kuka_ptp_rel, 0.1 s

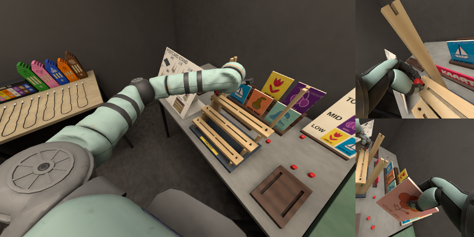R joints 90 108 -54 117 122 -74 45, 450 -330 420, 16 5 -99, 95 25 17, 3, tips 13 31 105, 21 46 106, 6 47 106. L joints 78 35 -58 92 75 -125 149, 609 101 210, 25 -9 -96, -74 -66 -14, 10, tips 12 -27 104, 20 -49 105, 5 -50 106. Torso joints 252. Base. Head 28 44. Camera 125 37 574, 55 34 -77, 47 -88 -6

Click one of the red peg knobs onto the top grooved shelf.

R: PTP_REL {A1 -0.02, A2 0.02, A3 -0.01, A4 -0.02, A5 0.01, A6 0.04, A7 -0.06}
R: GRIP(0.0)
L: PTP_REL {A1 -0.16, A2 0.01, A3 0.12, A4 0.02, A5 0.14, A6 0.12, A7 0.15}
L: GRIP(0.0)
